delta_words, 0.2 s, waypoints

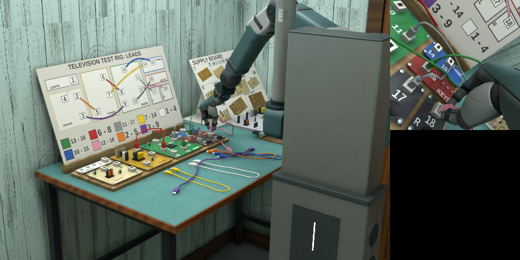R 63 638 1998, 14 99 10, -73 3 68, 2, tips 16 35 125, 16 59 127, 6 45 64. Base. Camera 698, 0 31 95, 100 0 0

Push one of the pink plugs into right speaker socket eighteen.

R left 4 down 1 near 4 tipaway 0 close 2t502512496i502486495m500500500
